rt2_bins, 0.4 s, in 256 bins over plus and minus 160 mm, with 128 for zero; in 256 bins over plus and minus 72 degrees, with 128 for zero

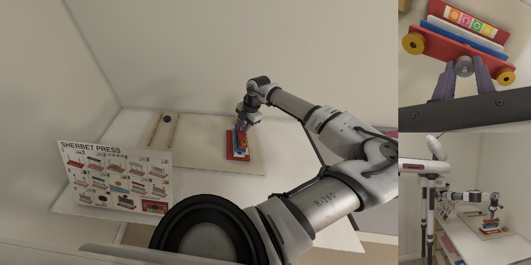R 721 -149 960, 0 0 -100, -80 -59 0, 27. Base. Head 7 50. Camera 246 9 1461, 64 8 -77, 12 -99 0

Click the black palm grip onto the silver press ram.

0 128 129 134 128 128 128 158 128 128 128 128 128
